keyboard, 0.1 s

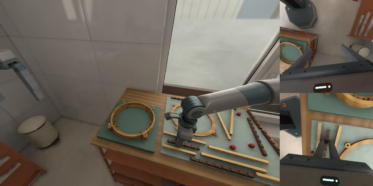R 203 536 284, 0 100 0, 28 0 96, 21. L -453 241 301, 0 100 0, -100 0 -7, 128. Base. Camera 560, 0 59 81, 100 0 0

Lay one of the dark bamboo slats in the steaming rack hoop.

R> x21
